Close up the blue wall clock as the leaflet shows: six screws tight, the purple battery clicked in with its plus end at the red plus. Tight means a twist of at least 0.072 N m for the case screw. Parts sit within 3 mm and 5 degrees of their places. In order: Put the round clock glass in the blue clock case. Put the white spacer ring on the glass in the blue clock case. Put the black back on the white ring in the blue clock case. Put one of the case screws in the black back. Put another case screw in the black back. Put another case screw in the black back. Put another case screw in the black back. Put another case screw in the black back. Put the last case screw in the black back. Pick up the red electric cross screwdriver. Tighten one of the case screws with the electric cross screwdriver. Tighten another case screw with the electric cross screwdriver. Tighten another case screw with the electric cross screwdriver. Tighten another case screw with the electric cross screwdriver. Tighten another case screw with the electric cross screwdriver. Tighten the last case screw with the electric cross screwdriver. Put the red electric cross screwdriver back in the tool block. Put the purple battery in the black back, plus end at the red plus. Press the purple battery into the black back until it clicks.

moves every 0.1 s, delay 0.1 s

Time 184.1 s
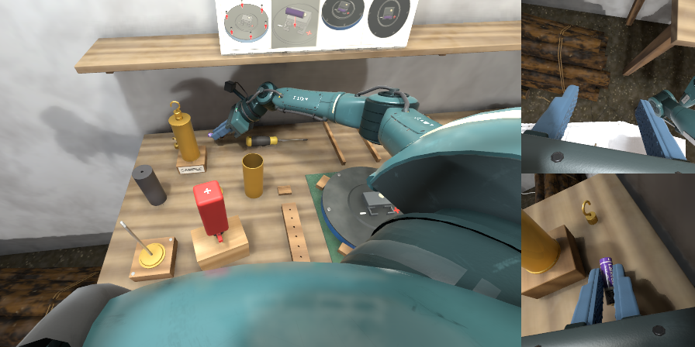C550 R469618391421561506510503599012e564566337 L369582221500587550600500499064e413538134 E465550

R542494479506499501500
R541495474506498499500
R539495473506498498500
R540495473506497498500
R540495473506497498500
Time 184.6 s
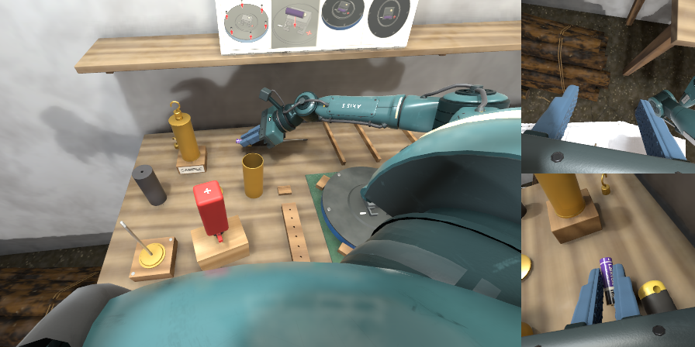C550 R491615377421561511507491599012e590557327 L369582221500587550600500499064e413538134 E465550

R540496473506498498500
R540496473506498498500
R540496473506497498500
R540495473506497498500
R540495473507498498500
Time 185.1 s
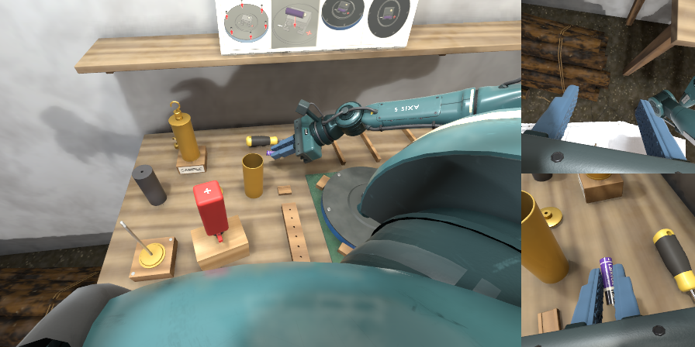C550 R513613362423562515503479598012e605539314 L369582221500587550600500499064e413538134 E465550

R540496473507498498500
R540496474506497498500e516474470
R540495474506497498500
R540495473506498499500
R541495472506498498500
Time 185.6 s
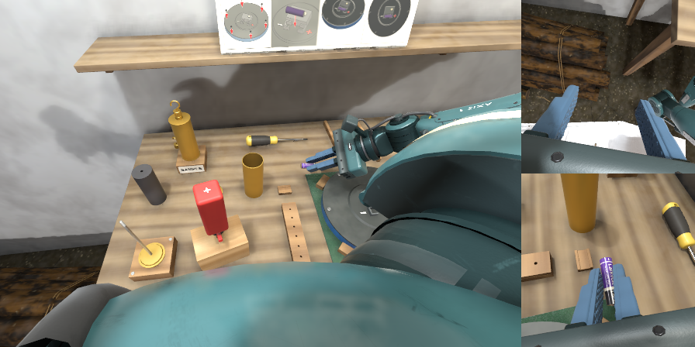C550 R535610347425563521499468595012e614524296 L369582221500587550600500499064e413538134 E465550

R540495473507497498500
R540496473507497498500
R540496474506498498500
R540495473506498498500
R540495473506497498500
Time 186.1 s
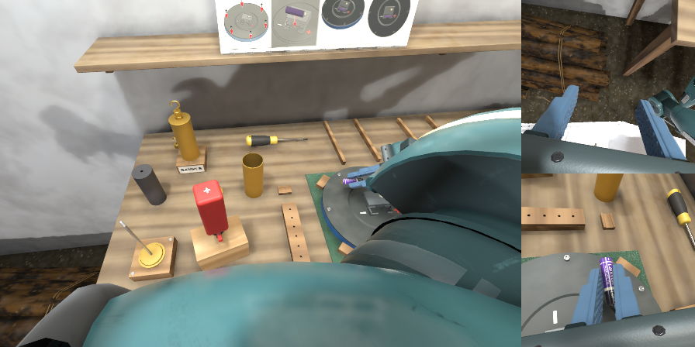C550 R557607332426562526494456590013e618517272 L369582221500587550600500499064e413538134 E465550

R538497475505497498500
R533501479505498498500
R521509487
R510514494
R503510498
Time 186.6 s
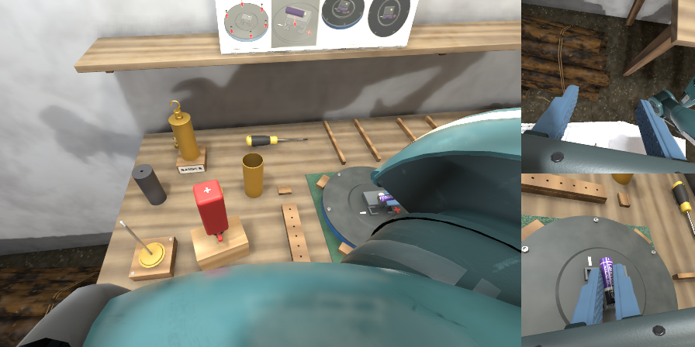C550 R571610323427562528491450586013e618518260 L369582221500587550600500499064e413538134 E465550

R501504500500500499500
hold
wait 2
R499501500
R499503499
R498505499e502507496
